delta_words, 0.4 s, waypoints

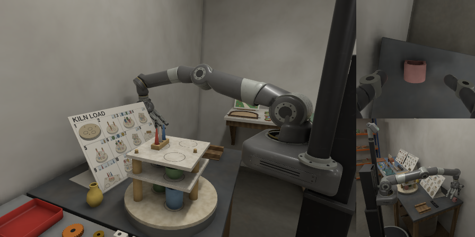R -193 356 1208, 5 99 16, 97 0 -25, 94, tips 0 -59 176, 30 125 157, 0 58 178, -30 124 157. Base. Camera 441, 0 24 97, 100 -2 0

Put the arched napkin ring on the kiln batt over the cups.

R down 8 ccw 1 close 10t500508500i500500500m500491500r500500501 B501500500
